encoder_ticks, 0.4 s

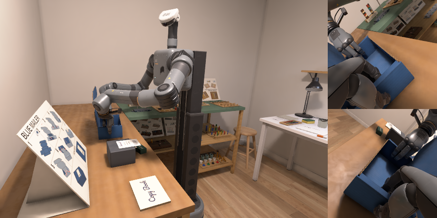R joints 6 42 -26 117 68 -73 -47, 438 -144 45, 0 0 -100, 11 99 0, 8, tips 16 30 124, 24 54 123, 6 55 122, -14 44 56. L joints 37 51 -56 107 89 -62 -56, 455 77 46, -1 0 -100, 24 97 0, 7, tips 19 -38 123, 25 -63 124, 6 -60 122, -14 -43 56. Torso joints 748. Base. Camera 551 1111 452, -37 -89 -25, -93 37 4
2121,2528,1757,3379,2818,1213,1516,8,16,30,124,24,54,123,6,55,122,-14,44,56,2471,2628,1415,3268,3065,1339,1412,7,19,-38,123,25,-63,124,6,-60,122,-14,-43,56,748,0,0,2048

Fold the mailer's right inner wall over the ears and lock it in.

2124,2527,1757,3374,2823,1212,1516,12,16,28,123,24,57,123,6,58,122,-14,43,57,2472,2625,1412,3265,3066,1337,1410,11,19,-35,123,25,-65,124,6,-63,123,-14,-43,56,748,0,0,2048
